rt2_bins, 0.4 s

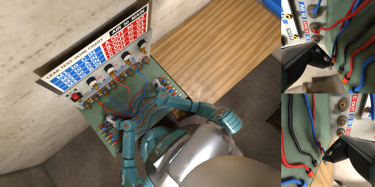R 440 -268 903, 1 -71 -71, 100 -1 2, 0, tips 14 36 126, 16 54 126, 6 45 63. L 443 234 902, 2 71 -71, -100 1 -2, 0, tips 14 -38 126, 16 -56 127, 6 -44 63. Base. Camera 236 106 2104, 19 -16 -97, -64 -77 0

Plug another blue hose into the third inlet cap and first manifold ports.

0 109 130 141 128 128 128 255 128 128 128 128 128 128 128 128 128 113 128 145 128 128 128 255 128 128 128 128 128 128 128 128 128 128 128 128
